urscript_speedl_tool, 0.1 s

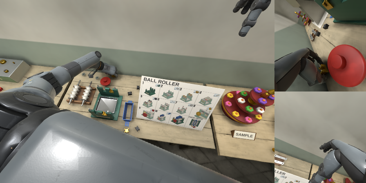R 288 169 326, 0 100 1, 37 -1 93, 96, tips 17 -13 122, 29 106 123, 6 107 125, -18 107 121. L -190 723 570, 7 92 39, -98 0 18, 18, tips 17 -22 123, 26 -70 125, 6 -44 75, -13 -40 66. Base. Head 22 60. Camera 1548, 0 87 50, 100 0 0

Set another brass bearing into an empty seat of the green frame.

speedl(in_tool([0.000, 0.000, 0.000, 0.00, 0.00, 0.00]), a=5) # right
rq_move(0) # right
set_thumb([0.000, 0.000, 0.000]) # right
set_index([0.000, 0.000, 0.000]) # right
set_middle([0.000, 0.000, 0.000]) # right
set_ring([0.000, 0.000, 0.000]) # right
speedl(in_tool([0.000, 0.000, 0.000, 0.00, 0.00, 0.00]), a=5) # left
rq_move(219) # left
set_thumb([0.000, -0.050, -0.011]) # left
set_index([-0.011, 0.061, -0.012]) # left
set_middle([0.000, 0.010, -0.012]) # left
set_ring([0.000, 0.000, -0.022]) # left
set_base([0.000, 0.000, 0.00])
set_head([0.00, 0.00])
